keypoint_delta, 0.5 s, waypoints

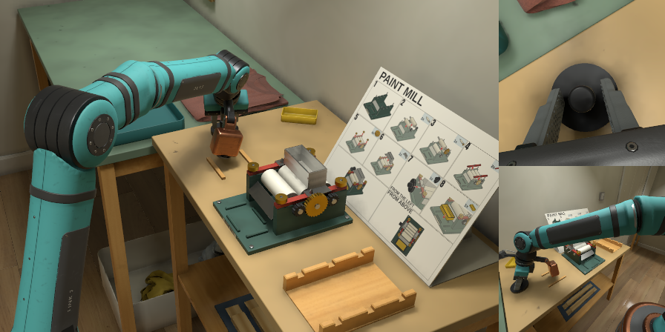R -62 811 1451, -7 88 46, 99 1 13, 42. Camera 844, 0 55 84, 100 -1 0

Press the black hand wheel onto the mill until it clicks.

R500494500542501504460500493
